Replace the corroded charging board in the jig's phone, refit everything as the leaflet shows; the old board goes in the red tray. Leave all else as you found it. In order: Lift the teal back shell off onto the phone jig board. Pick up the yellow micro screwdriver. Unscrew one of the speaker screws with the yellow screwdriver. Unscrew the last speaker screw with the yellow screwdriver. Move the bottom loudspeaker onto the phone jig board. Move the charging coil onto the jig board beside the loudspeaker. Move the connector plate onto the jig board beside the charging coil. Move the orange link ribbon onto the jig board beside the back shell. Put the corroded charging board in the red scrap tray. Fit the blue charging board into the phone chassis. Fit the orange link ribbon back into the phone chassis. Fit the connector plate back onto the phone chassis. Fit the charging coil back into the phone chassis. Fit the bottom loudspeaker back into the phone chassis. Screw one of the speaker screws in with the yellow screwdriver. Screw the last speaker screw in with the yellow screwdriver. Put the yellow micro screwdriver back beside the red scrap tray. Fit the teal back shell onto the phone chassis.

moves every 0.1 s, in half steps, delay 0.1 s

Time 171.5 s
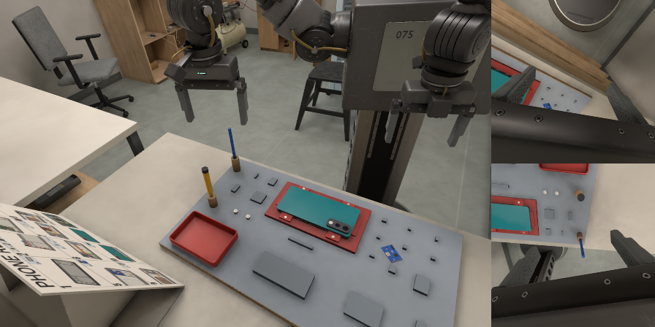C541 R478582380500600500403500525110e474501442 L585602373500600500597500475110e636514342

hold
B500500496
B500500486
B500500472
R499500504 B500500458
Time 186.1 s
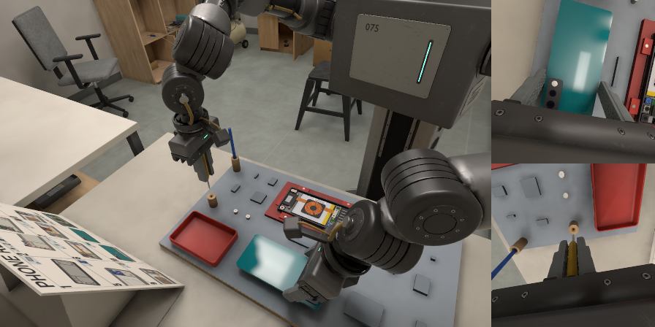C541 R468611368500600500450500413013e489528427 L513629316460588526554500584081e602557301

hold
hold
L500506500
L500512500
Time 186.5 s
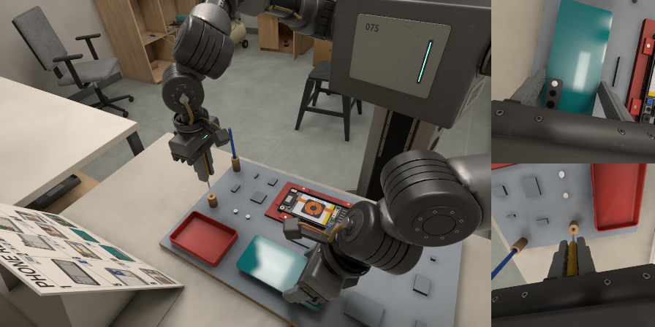C541 R468611368500600500450500413013e489528427 L513629316460588525554500584081e602557301

L500516500
L498512499
L498508499
L500504500500500500515
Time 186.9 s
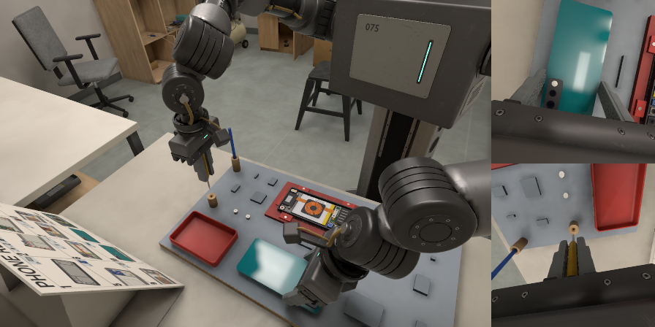C541 R468611368500600500450500413013e489528427 L513631315460588525554500584081e602559301

hold
hold
hold
hold
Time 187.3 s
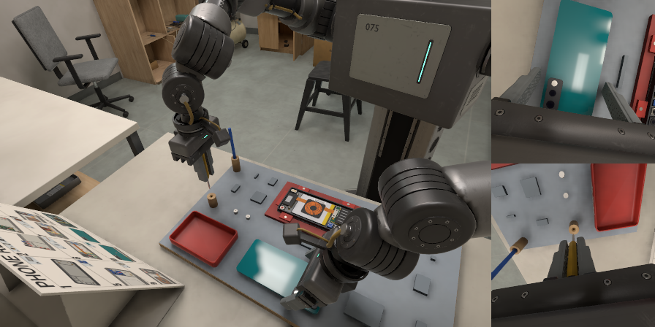C541 R468611368500600500450500413013e489528427 L513632315460588525554500584096e602559301

hold
R504498499500504500500
R527498495500522500500
R555496489500548500500 L500496500
R587498482502576501500e508502490 L503478499
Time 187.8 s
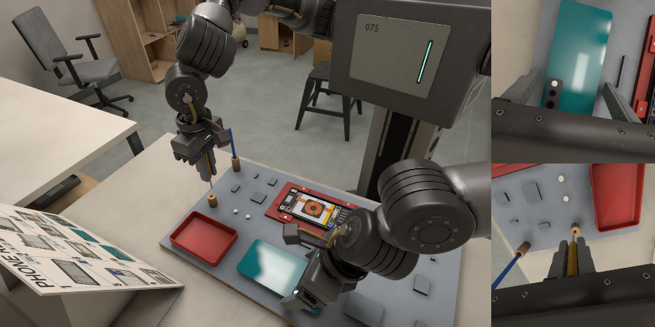C541 R471611368500600500443500418013e489528427 L513632315460588525554500584096e602559301

R608498476502594501500e519496483 L507460498500500500460
R619506474502602501500e528494476 L515446499500500500460
R619512476500604500500e529500472 L529446502500500500460
R614520476501602498500e532504469 L553454512500500500460
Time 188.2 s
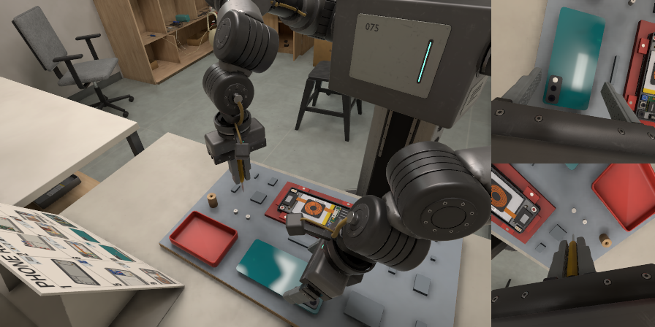C541 R491611363499600500406500466013e492527424 L515624315460588525554500584086e604555300

R605524477501596498500e531512466 L576468524500500500463
R589522482500580500500 L591480532
R570522486500562500500 L590484533
R541522493498538499500 L581488530
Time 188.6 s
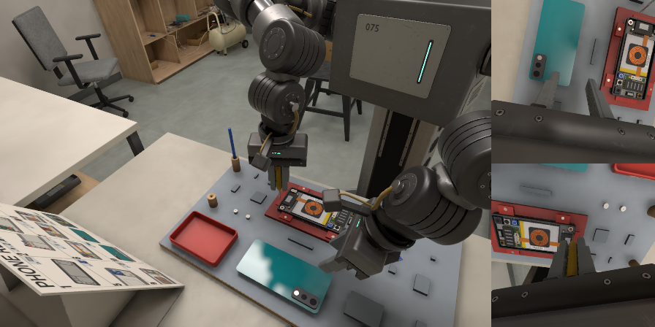C541 R510615359500600500403499524013e498529418 L529618319460588525554501584042e616552297

R518524498501518498500 L567490527
R504516499 L550494522
R503508499500502500500 L535496516e528490499
L519498507e515490501
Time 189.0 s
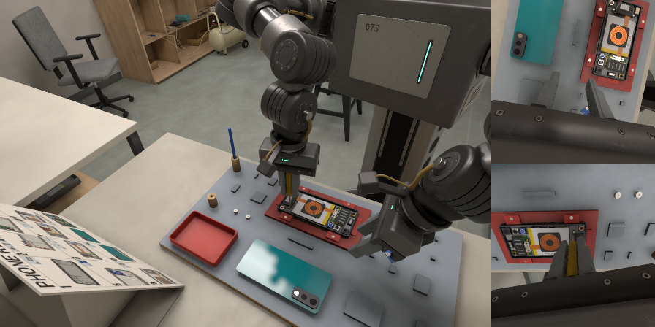C541 R514619358500600501407500536013e499533415 L541617324460588525554501584042e629552294

L508498503e504494501
hold
hold
R499500502
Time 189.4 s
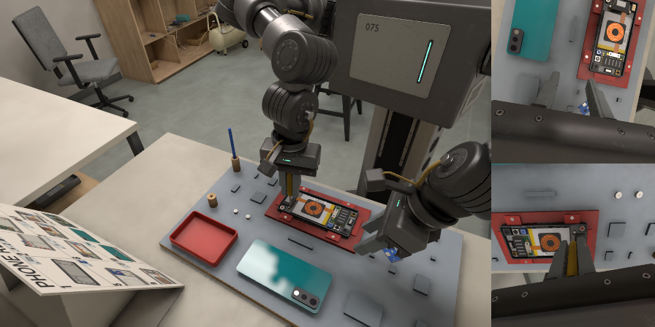C541 R514619358500600500407500536013e498533415 L543616325460588525554500584042e631551294

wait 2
R498502499
R496506499
R496510501
R497510501500492500500
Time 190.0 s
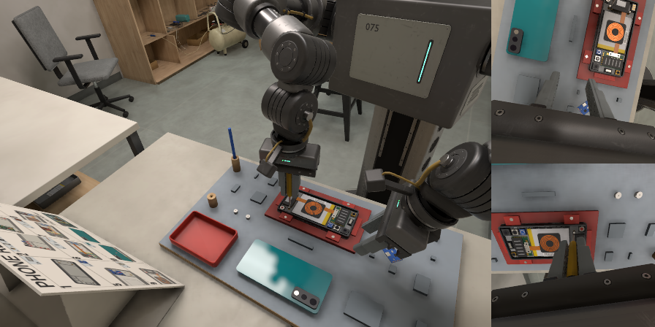C541 R514620358500600500407500536013e498534415 L543616325460588525554500584042e631551294

R497506501498450499500
R499506502500404500500e512478502
R500506500500374500500
R502506501500366500500
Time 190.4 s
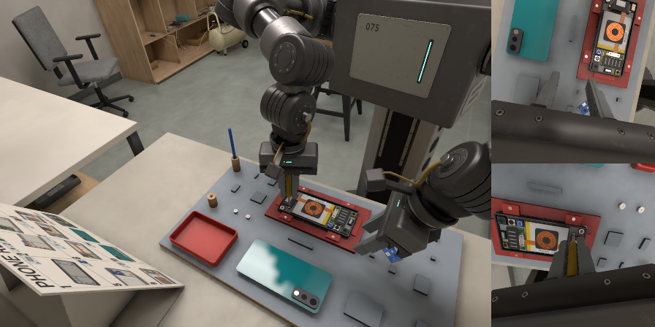C541 R514620358500600500400500508013e498532416 L543616325460588525554500584042e631551294

R502506501500364500500e519472500
R501506503500364500500
R501506503500364500500
R501506503500364500500e523472502
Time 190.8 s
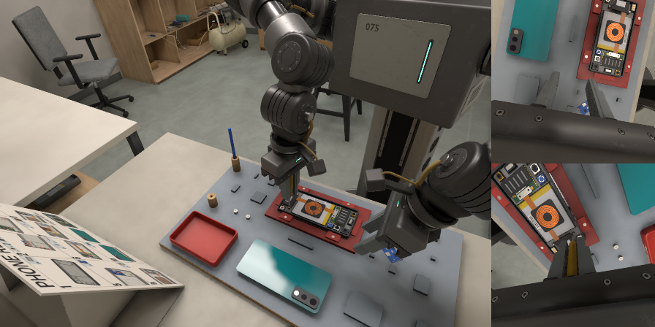C541 R514620358500600500431500428013e503526416 L543616325460588525554500584042e631551294

R501506504500364500500e516480501
R501506504500364500500e506492502
R499506504500364500500
R499506504500364500500e498502499
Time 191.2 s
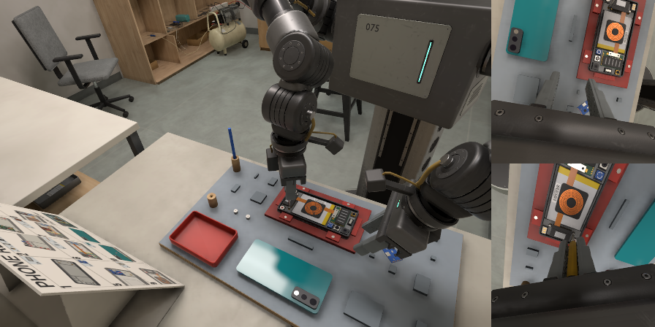C541 R514620359500600500513500401013e505522416 L543616325460588525554500584042e631551294

R499506504500364500500e496504501
R499506504500364500500e496504501
R497506501501364498500e500500500
R497506501501362498500e498502499
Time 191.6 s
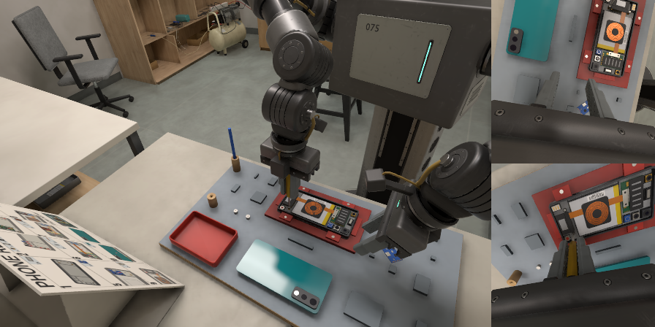C541 R514620359500600500585500447013e505522416 L543616325460588525554500584042e631551294

R497506501500366500500e498504499
R497506501500366500500e500502500
R497506501500364500500e498504499
R498506499500362500500e497508497
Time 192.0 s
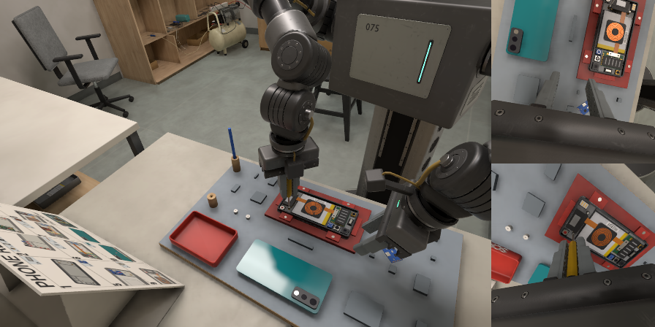C541 R514620359500600500595500532013e506522416 L543616325460588525554500584042e631551294

R498506499500364500500e497506497
R498506499500364500500e501502496
R498506499500366500500e501502496
R500504500500372500500
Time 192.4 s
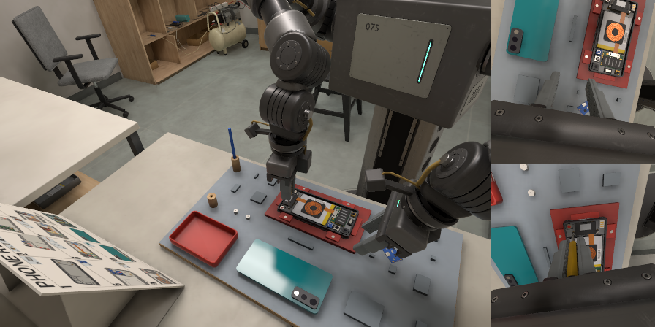C541 R513620359500600499533500594013e505522416 L543616325460588525554500584042e631551294

R500498500502414501500
R500494500502468501500
R499492502500540500500
R499496502500594500500
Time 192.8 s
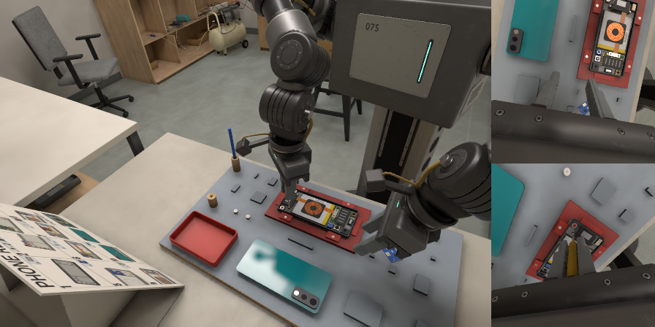C541 R513620358500600500476500597013e507520416 L543616325460588525554500584042e631551294

R499498504500626500500
R499500502502634501500
R501500503502634501500
R502500501500632500500
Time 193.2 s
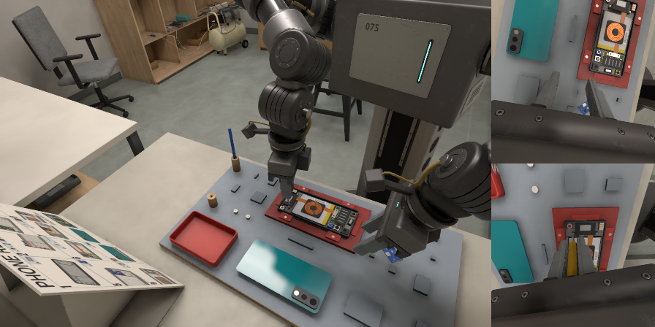C541 R513619359500600500546500589013e503524417 L543616325460588525554500584042e631551294

R501500503499634502500
R502500501500634500500e485524499
R502500501502634501500
R503498499502634501500e496510499
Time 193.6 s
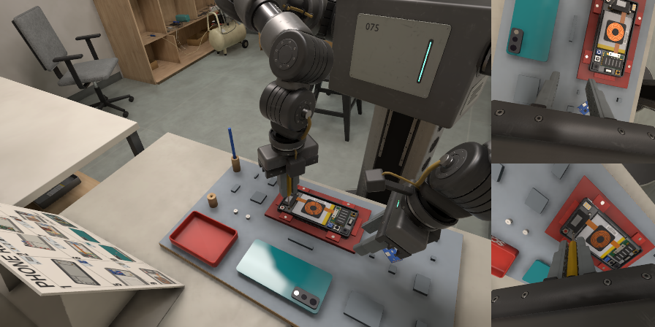C541 R513619359500600500598500521013e499530417 L543616325460588525554500584042e631551294

R504500501502634501500e496510499
R502500501500634500500e500500500
R502500501500634500500e500500500
R501498498500634500500e503498499
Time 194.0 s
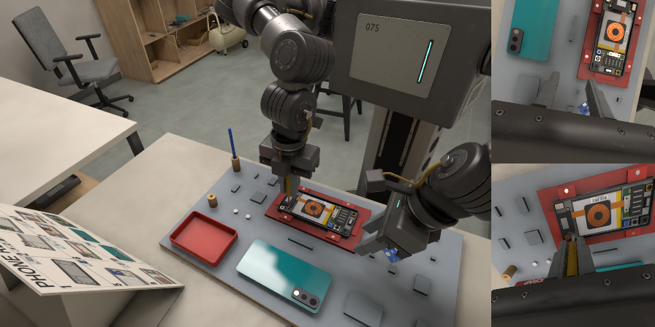C541 R514619359500600500578500437013e498532416 L543616325460588525554500584042e631551294

R501500498500634500500e503500497
R501500498500634500500e503502497
R501500498502634501500e503502497
R501500498502634501500e503500497
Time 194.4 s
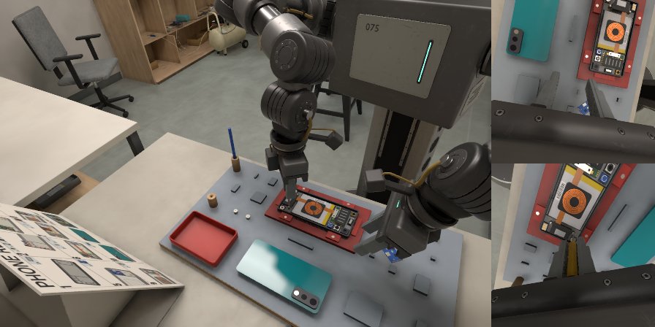C541 R514619359500600500500500400013e498532416 L543616325460588525554500584042e631551294

R501500498500634500500e501502498
R499500497500632500500e503498499
R498500499500634500500e499498502
R498498499500636500500e500500500
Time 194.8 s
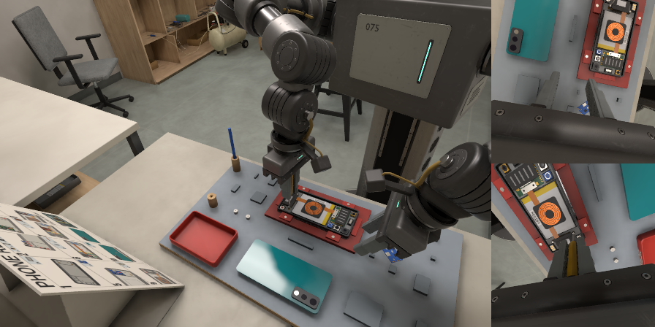C541 R514619358500600500423500436013e499532416 L543617325460588525554500584042e631551294

R497500501500636500500e497502501
R497500501500626500500e497504501
R498498499501584498500
hold
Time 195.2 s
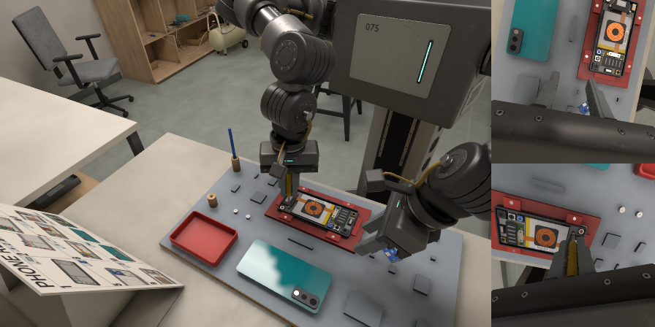C541 R514619358500600500402500520013e499532416 L543616325460588525554500584042e631551294

R500500500500508500500
hold
hold
hold
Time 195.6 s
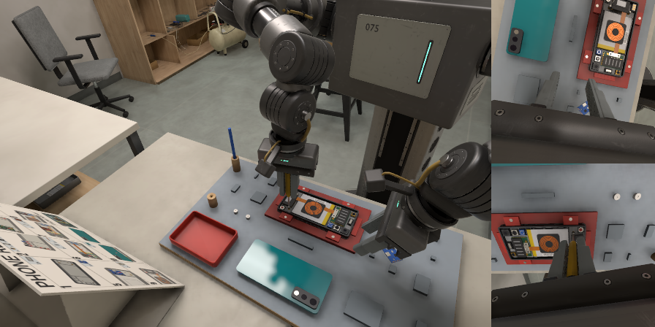C541 R513619358500600500407500536013e498533416 L543616325460588525554500584042e631551294

R499502502
R499506502
R499508502
R500508500500492500500
R502506501500452500500
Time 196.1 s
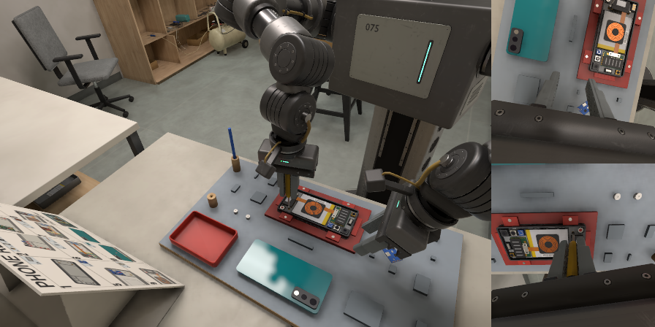C541 R513620358500600500407500536013e498534416 L543616325460588525554500584042e631551294

R502506501500404500500e513480500
R502506501500374500500
R504506501500364500500
R504506501500364500500e522470499
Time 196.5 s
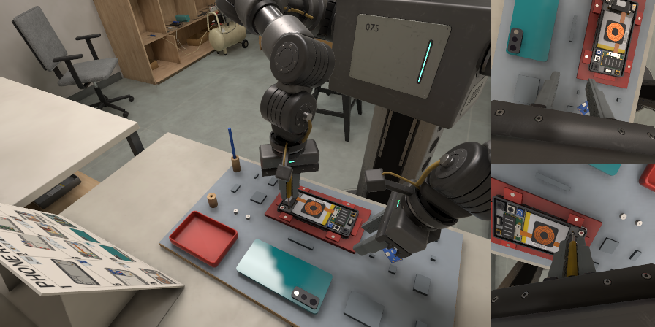C541 R514620358500600500401500486013e500530416 L543616325460588525554500584042e631551294

R503506503500364500500
R503506503500364500500
R502506505500362500500
R501506504502364501500
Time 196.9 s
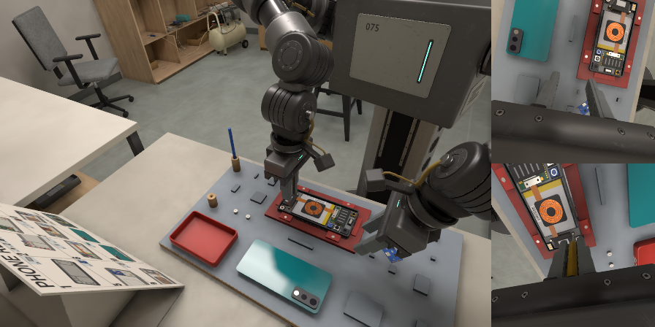C541 R514620358500600499448499414013e503524416 L543616325460588525554500584042e631551294

R501506504502364501500e507494498
R501506504502364501500e501504498
R499506504501364498500e498504499
R499506504501364498500e498502499
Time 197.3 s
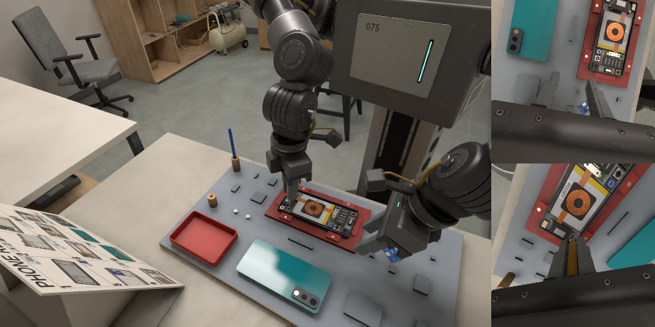C541 R514620359499600500534500406013e505522416 L543616325460588525554500584042e631551294

R499506504500364500500e496504499
R499506504500364500500e499504497
R497506503500364500500e501502498
R497506501502364501500e501504498
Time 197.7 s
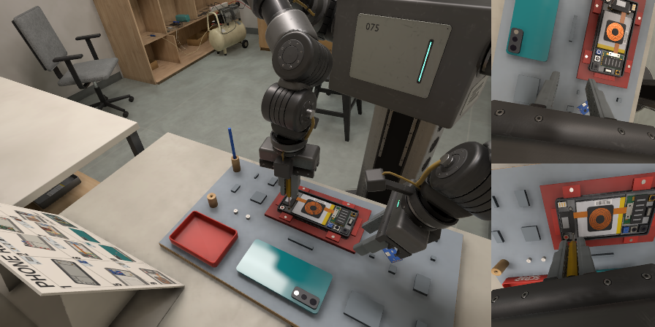C541 R514620359500600499594500467013e505522416 L543616325460588525554500584042e631551294

R497506501500364500500e501504498
R497506501500364500500e501502498
R497506501500364500500e499504497
R498506499502366501500e498508495
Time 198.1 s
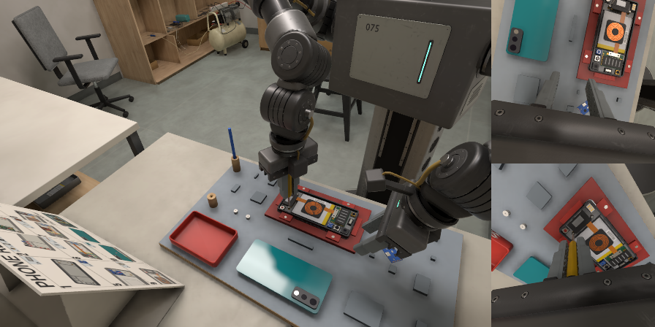C541 R513620359500600499585500553013e505522417 L543616325460588525554500584042e631551294

R498506499502364501500e501506496
R498506499500364500500e503502497
R498504499500372500500
R500500500500414500500
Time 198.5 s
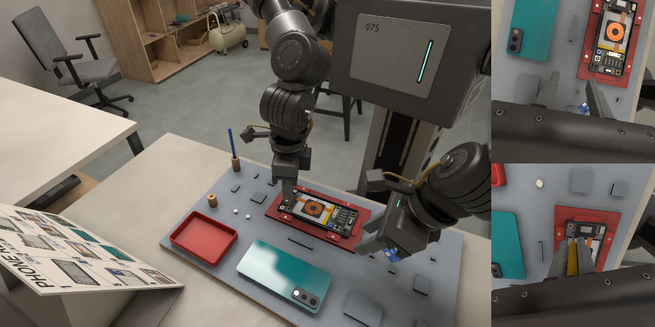C541 R513620359500600500512500599013e506522416 L543616325460588525554500584042e631551294

R500494500502468501500
R499494502502540501500
R499494502500594500500
R501498503500626500500
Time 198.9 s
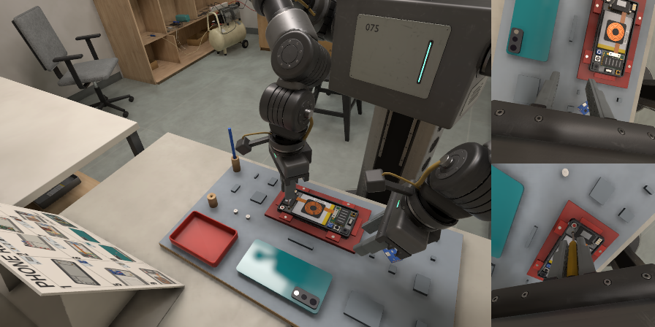C541 R513619359500600500484500599013e507520416 L543616325460588525554500584042e631551294

R499500502500632500500
R501500503500632500500
R501500503500634500500
R501500503502634501500
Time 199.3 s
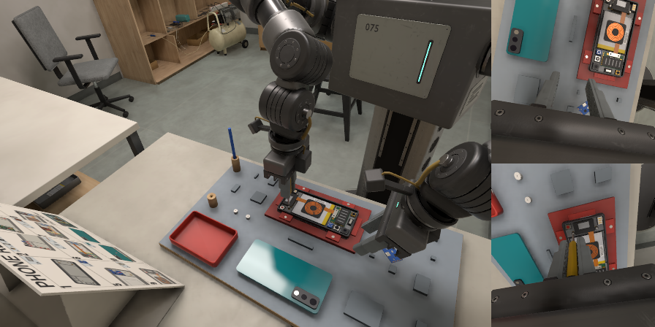C541 R513619359500600500564500577013e502526417 L543616325460588525554500584042e631551294

R502500501502634501500e489522496
R502500501502634501500
R503498499499632502500e494512500
R504500501500634500500e494512500
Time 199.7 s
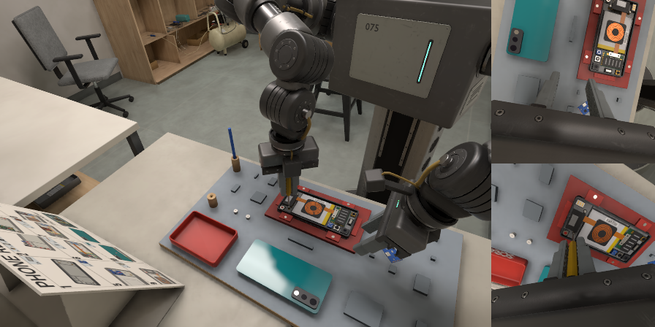C541 R514619359500600500600500499013e499531416 L543616325460588525554500584042e631551294

R502500501500634500500e503498499
R503500499500634500500
R501500498502634501500e503500497
R501500498500634500500e503500497
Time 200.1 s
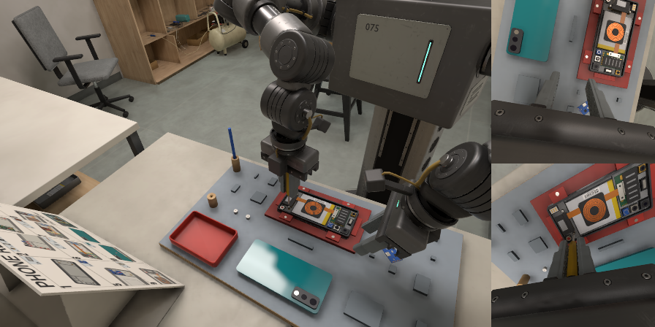C541 R514619359500600500562500422013e498532416 L543616325460588525554500584042e631551294

R501500498500634500500e504494499
R501500498500634500500e503498499
R498498499500636500500e503498499
R498500499502636501500e501504498
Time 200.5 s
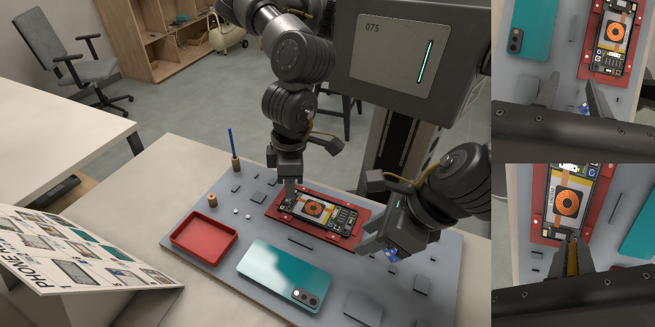C541 R514619359500600500479500402013e498532416 L543616325460588525554500584042e631551294

R498500499500634500500e501502498
R499500497501634498500e501502498
R498498499500632500500e502496501
R498500499500634500500e498504499
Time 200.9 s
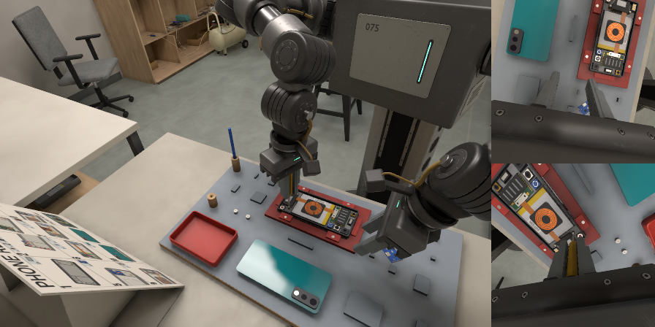C541 R514619358500600500411500455013e499532416 L543616325460588525554500584042e631551294

R497500501500626500500e500500500
R500500500500586500500
R500498500500538500500
R500498500500508500500
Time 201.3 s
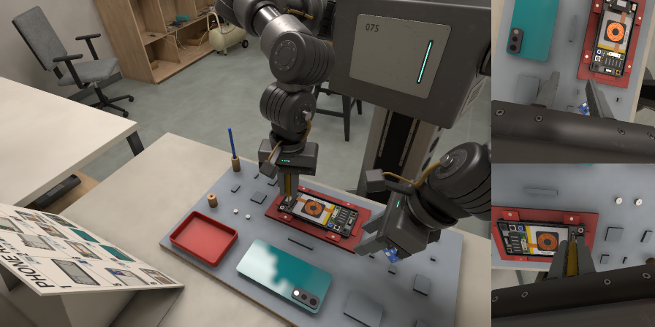C541 R513619358500600500405500532013e499532416 L543617325460588525554500584042e631551294

hold
hold
R500504500
R500506500
R500508500500502500500
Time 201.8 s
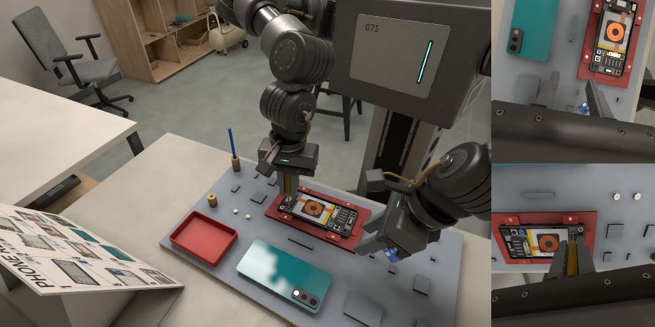C541 R513619358500600500406500535013e498532416 L543616325460588525554500584042e631551294

R500508500500494500500
R502506501500452500500
R502506501500404500500e511482500
R502506501500374500500
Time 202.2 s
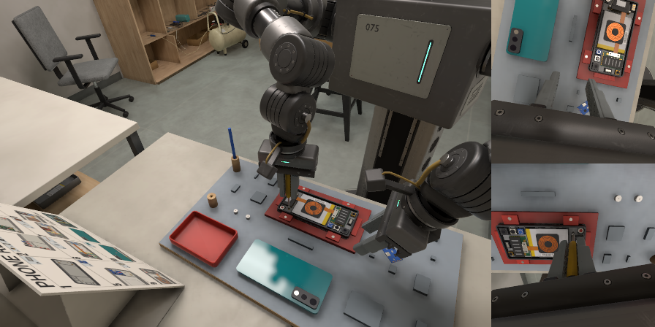C541 R513620358500600500404500527013e499533416 L543616325460588525554500584042e631551294

R503506503500366500500e519470500
R503506503500364500500
R503506503500362500500
R501506503500364500500e526470498
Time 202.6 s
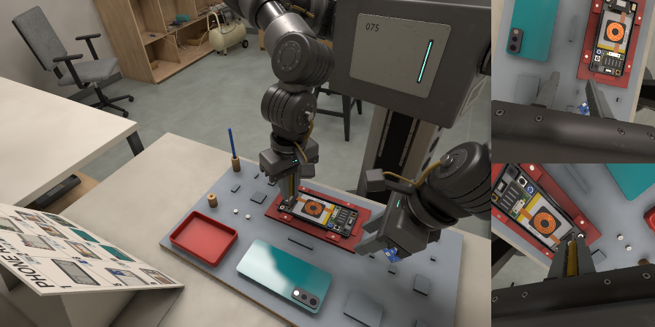C541 R514620358500600499416500445013e502527416 L543616325460588525554500584042e631551294

R501506504500364500500e522476499
R501506504500364500500e513486498
R501506504500364500500e503498499
R499506504500364500500e498502499
